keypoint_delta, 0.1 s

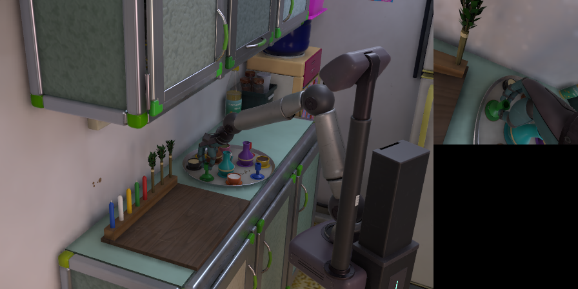R -10 916 1838, -1 100 1, -67 -1 74, 15, tips 15 32 124, 24 63 125, 6 63 125, -10 43 56, -22 42 51. Base. Camera 976, 1 41 91, 100 -3 0

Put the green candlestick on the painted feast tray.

R502508499487500511507500490t500501500i500499500m500499500r500499500l501500500
